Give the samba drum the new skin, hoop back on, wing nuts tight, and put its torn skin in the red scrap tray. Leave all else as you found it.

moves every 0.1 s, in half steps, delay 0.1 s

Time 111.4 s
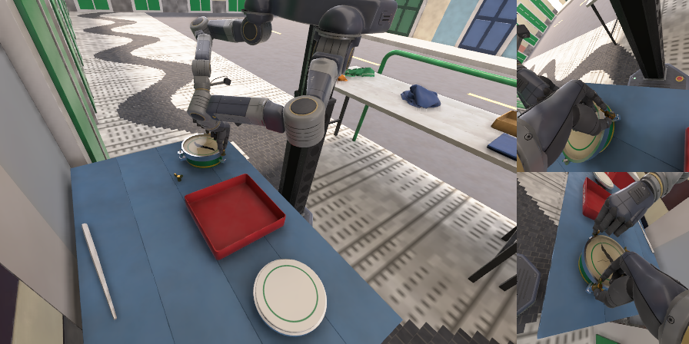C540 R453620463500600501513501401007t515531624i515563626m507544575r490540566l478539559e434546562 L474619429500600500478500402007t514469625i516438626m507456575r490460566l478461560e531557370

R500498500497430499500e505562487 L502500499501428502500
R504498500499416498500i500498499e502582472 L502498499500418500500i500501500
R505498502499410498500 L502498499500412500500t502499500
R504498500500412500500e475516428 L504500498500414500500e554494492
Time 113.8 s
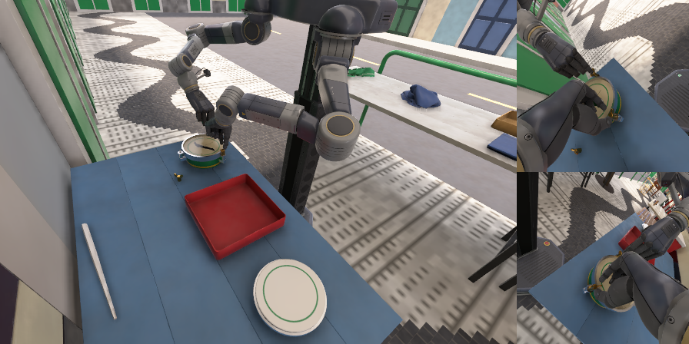C540 R452615463500600501571501429007t515531624i515562625m507544575r490540566l478539559e430551553 L474614428500600499542499409007t515469625i515438625m507456575r490460566l478461560e552565368

R503500501498576501500e514468540 L503498501502576499500
R503500501499572498500e514486531 L503500501500574500500
R504498500499570498500e530546530 L503500501500572500500
R504498500500572500500e543592526 L503500501500572500500
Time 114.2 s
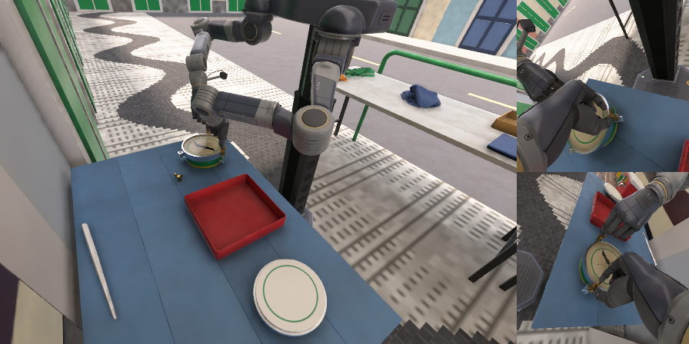C540 R452615463500600500522500402007t515531624i515562625m507544575r490540566l478539559e434546563 L474614429500600500486500401007t515469625i515438625m507456575r490460566l478461560e537562370

R502498499500578500500 L501500502500578500500e422470523
R500500500501590502500e548616484 L500500500498588501500
R499500498501598502500 L502500499498596501500e415468540
R499498498501606502500 L502500499500602500500e419466545
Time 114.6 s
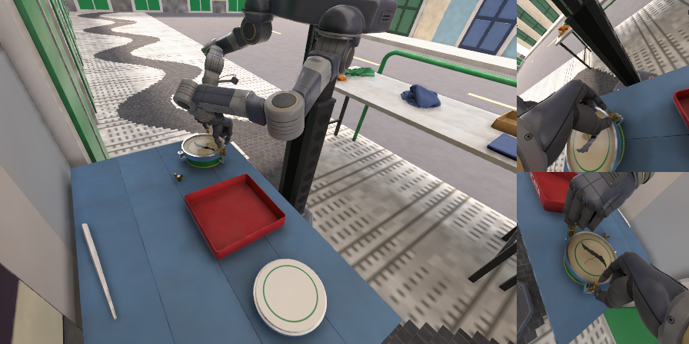C540 R453615463501600500460500408007t515531624i515562625m507544575r490540566l478539559e445568565 L474614429500600500430500428007t515469625i515438625m507456575r490460566l478461560e520557375

R500504500501590502500 L502504499500588500500e431458541
R503522501501536502500 L503520501500534500500
R503532501503476501500 L503530501500476500500e514508491
R501522502503428501500 L504522500500428500500e545524470
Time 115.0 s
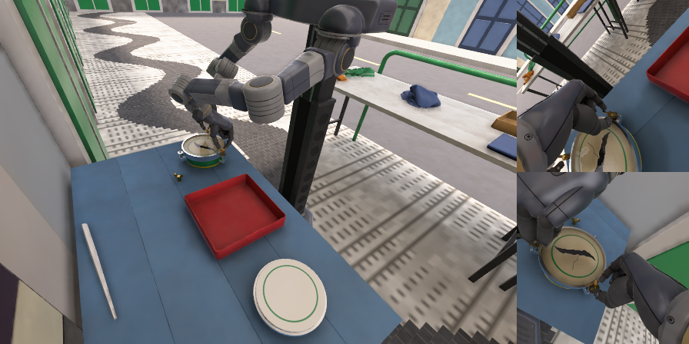C540 R453617463500600499425500434007t515531624i515562625m507544575r490540566l478539559e452586553 L474617429500600500407500464007t515469625i515438625m507456575r490460566l478461560e507551382

R504508503502404499500 L502506499500404500500
R504502503500406500500e438362538 L503500501501406502500
R503500501499414498500 L502500499501416502500
R503498501499422498500 L502498499500424500500
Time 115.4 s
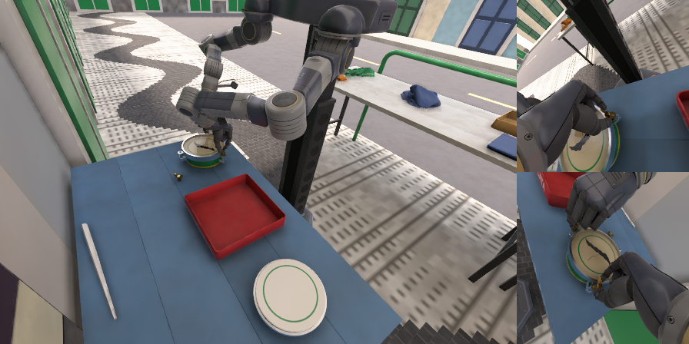C540 R453620463500600501481501402007t516531624i515563626m507544575r490540566l478539559e442564565 L474619429500600500448500414007t514469625i516438625m507456575r490460566l478461560e521556374

R502498499497432499500 L503498501500432500500
R499498498498440501500e470430463 L503500501500440500500e559512484
R499498498498442501500i500498499 L503500501500442500500
R500498500500432500500t498501500e488516475 L503498501500432500500t502499499e562506486
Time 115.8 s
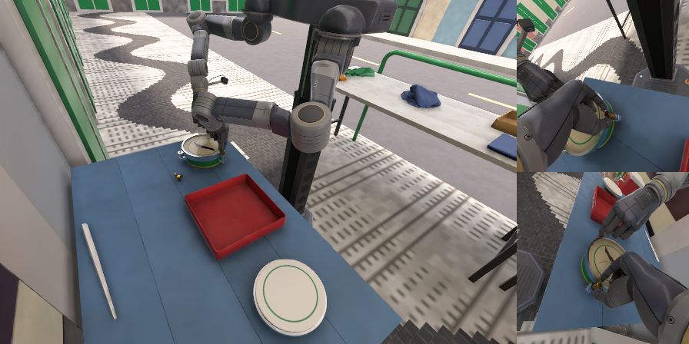C540 R452620463500600501530501405008t516531624i515563626m507544575r490540566l478539559e431540559 L474619429500600500496500400008t514469625i516437626m507456575r490460566l478461560e535560369

R503498501500422500500 L502500499500422500500i499501500
R504498498497414499500e484538452 L504500498500418500500
R504498498499412498500i500498500 L504500500498414501500t502499500e564510499
R504498498500410500500t498501500 L505500502500410500500e564556523
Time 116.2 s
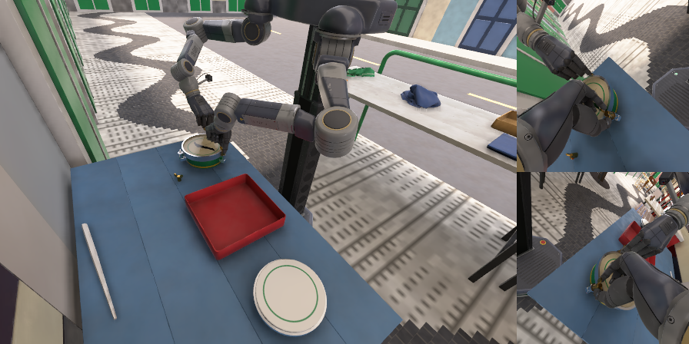C540 R452619463500600500578500438008t516531624i515563625m507544575r490540566l478539559e429546552 L474619428500600499552499415007t515469624i515437626m507456575r490460566l478461560e549561367

R503498501500408500500i500498500 L504500503500410500500e555582538
R503498501500408500500 L501500502500408500500
R503500501501406502500t498502500e487494402 L501500502500404500500i500501499
R503500501499398503500 L500500500498398501500t503499500
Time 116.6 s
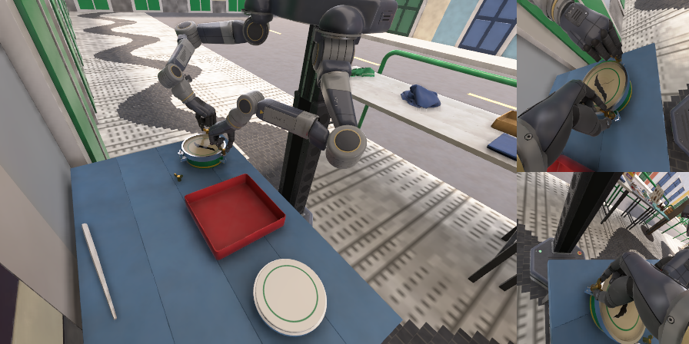C540 R452619463501600500600499502008t515530625i515562625m507544575r490540566l478539559e424547534 L474619429500600500595500467007t514469624i515438626m507456575r490460566l478461560e561575373

R501500502499392503500t498503500e500484396 L500500500497392499500t503498500
R503500501501390502500t498504499i500501500 L501498502499390498500
R502500499501410502500t497504499e509484425 L504500503499410498500
R500500500500454500500 L504502503497452499500
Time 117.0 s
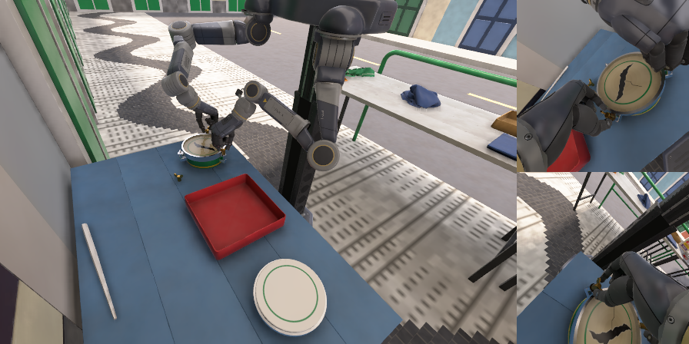C540 R453619463501600500569500572006t516531625i515562625m507544575r490540566l478539559e424545513 L473619429500600501590500544008t514471625i515439625m507456575r490460566l478461560e556595391

R501500502t497502499 Lt503496500i500499501
L504502503
Lt503496499
hold
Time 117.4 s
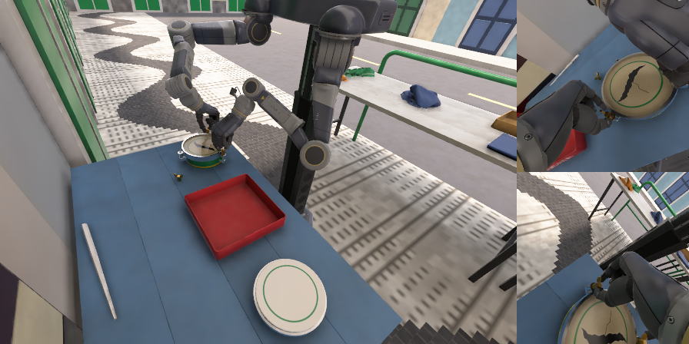C540 R452619463501600500560500580005t515533624i515562625m507544575r490540566l478539559e425544508 L473619428499600500583501555007t515469625i515438626m507456575r490460566l478461560e552599397

Rt497500499e501512502
Re503534507
Re507552514
Rt498500500e510558513
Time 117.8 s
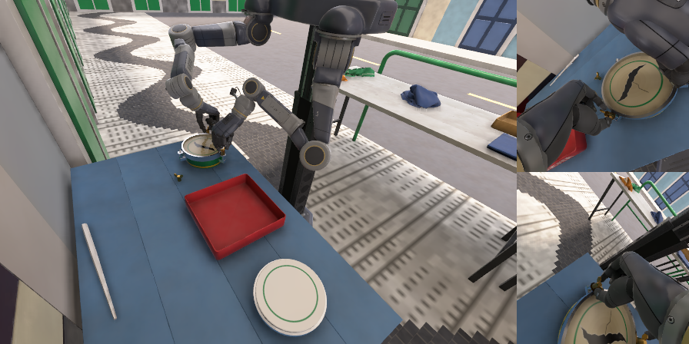C540 R452619463501600500560500580006t515532624i515562625m507544575r490540566l478539559e425547509 L473619428499600500583501555006t515468624i515438626m507456575r490460566l478461560e552599397

R503492501501506502500t498500500 L504494503501508497500
R504474503501522502500 L505476502501524497500
R504466503500548500500 L504470500499548498500t503498500
R504480503500580500500e498514565 L502484499499580498500t501500500
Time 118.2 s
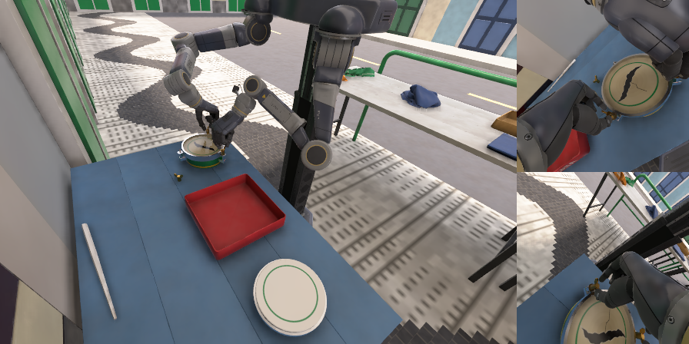C540 R452617463500600500566500575007t514531624i515562625m507544575r490540566l478539559e426554513 L474616429500600500588500548005t516467624i515438626m507456575r490460566l478461560e552597395

R504496503500600500500t502500500e503522587 L503498501499602498500t498502500
R501500502500608500500 L504502500500608500500
R501498502500608500500e519528602 L504500500502608499500
R501498502500602500500 L502498499502604499500e488422442
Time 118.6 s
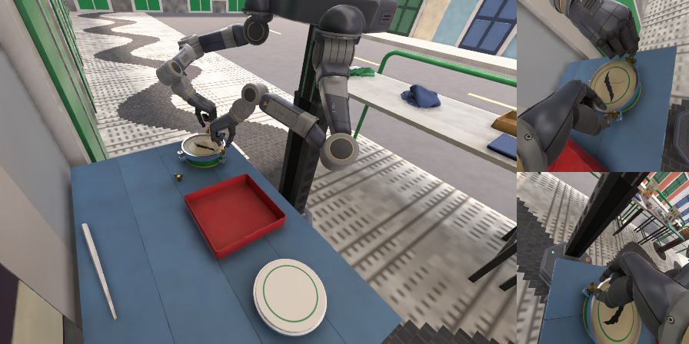C540 R453615463500600500600500505006t514532624i515562625m507544575r490540566l478539559e427558531 L474614429501600499596499471006t516468624i516438626m507456575r490460566l478461560e561583380

R501500502500600500500 L500498500503600501500
R503500501500600500500 L500498500503600501500
R503498501498602501500e545514587 L500498500503602501500
R501498502498602501500 L501498502502604499500
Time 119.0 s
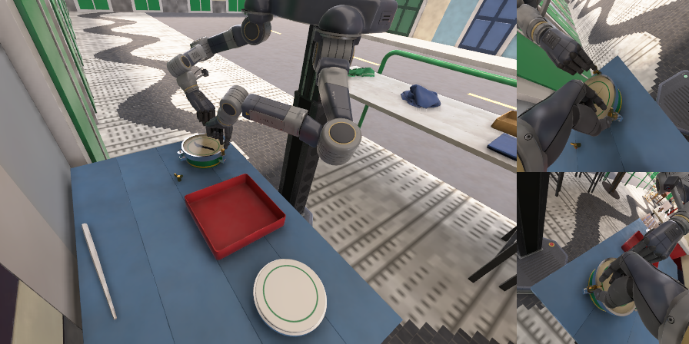C540 R453615463500600501575501434006t515532624i515562625m507544575r490540566l478539559e434564552 L474614428500600499549499413006t515468624i516438626m507456575r490460566l478461560e554569370

R504500503500600500500e550524560 L502500504500602500500
R504500500500596500500e552542540 L501500502501598502500
R504498500500594500500e560566518 L503498501501596502500
R502498499500596500500 L503498501500596500500
